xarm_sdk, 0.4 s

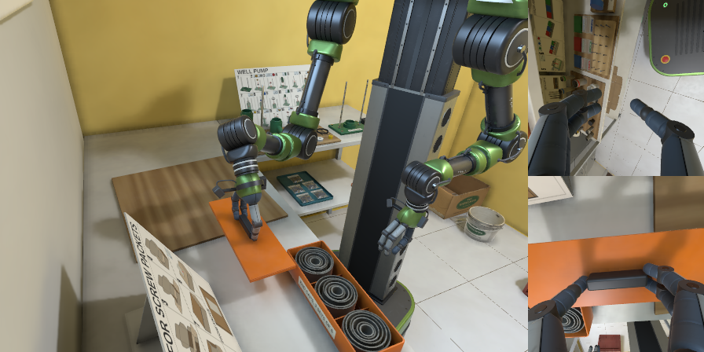R 556 -70 899, 0 0 -100, -34 -94 0, 74, tips 0 -45 145, 12 45 146, -12 46 146. L 218 184 778, 44 -11 -89, -86 22 -45, 40, tips 0 29 145, 12 -28 147, -12 -28 147. Base. Camera 1026 439 1450, -62 -60 -51, -71 70 4
right.set_servo_cartesian([555.7, -69.7, 898.7, 179.8, 0.0, -19.9])
right.set_gripper_position(497)
right.move_thumb(0.0, -45.2, 145.2)
right.move_index(11.5, 45.4, 146.3)
right.move_middle(-11.5, 46.0, 146.4)
left.set_servo_cartesian([218.2, 183.8, 778.4, -152.9, -0.1, -104.5])
left.set_gripper_position(267)
left.move_thumb(0.0, 28.7, 145.4)
left.move_index(11.5, -27.9, 146.8)
left.move_middle(-11.5, -27.9, 146.8)
base.move(0.0, 0.0, 0.0)

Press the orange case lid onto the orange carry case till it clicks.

right.set_servo_cartesian([521.6, 40.3, 899.0, 179.9, -0.1, -20.6])
right.set_gripper_position(399)
right.move_thumb(0.0, -27.7, 143.4)
right.move_index(11.5, 30.6, 145.3)
right.move_middle(-11.5, 30.2, 145.4)
left.set_servo_cartesian([218.1, 183.7, 778.5, -152.9, 0.0, -104.5])
left.set_gripper_position(265)
left.move_thumb(0.0, 28.9, 145.4)
left.move_index(11.5, -27.6, 146.9)
left.move_middle(-11.5, -27.6, 146.9)
base.move(0.1, -0.1, 0.0)
